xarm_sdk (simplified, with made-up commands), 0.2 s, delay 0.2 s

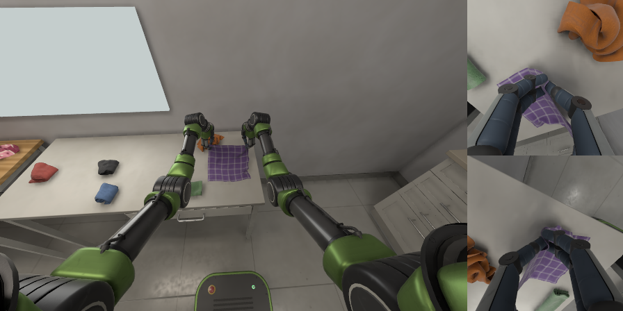R 781 -119 921, 0 0 -100, -86 -51 0, 0, tips 0 -4 146, 12 4 147, -12 5 148. L 786 105 921, 0 0 -100, 85 -53 0, 0, tips 0 4 146, 12 -5 146, -12 -4 148. Base. Head -3 49. Camera 115 -4 1600, 66 -3 -75, -5 -100 0
right.set_servo_cartesian([781.0, -119.1, 920.9, -180.0, 0.1, -59.6])
right.set_gripper_position(0)
right.move_thumb(0.0, -4.0, 145.8)
right.move_index(11.5, 3.6, 146.7)
right.move_middle(-11.5, 5.2, 147.8)
left.set_servo_cartesian([786.4, 104.9, 921.3, -179.9, 0.1, 57.7])
left.set_gripper_position(0)
left.move_thumb(0.0, 4.3, 146.0)
left.move_index(11.5, -4.7, 146.1)
left.move_middle(-11.5, -4.1, 147.7)
base.move(0.0, 0.0, 0.0)
head.move(-2.8, 48.7)

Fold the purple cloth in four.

right.set_servo_cartesian([785.9, -119.2, 917.6, -179.7, -0.1, -59.8])
right.move_thumb(0.0, 9.7, 138.5)
right.move_index(11.5, -7.0, 141.7)
right.move_middle(-11.5, -6.9, 142.0)
left.set_servo_cartesian([791.3, 104.6, 917.5, -180.2, 0.0, 57.8])
left.move_thumb(0.0, -10.8, 137.7)
left.move_index(11.5, 4.8, 141.2)
left.move_middle(-11.5, 9.4, 141.2)
base.move(-0.1, 0.1, 0.0)
head.move(-2.9, 48.8)
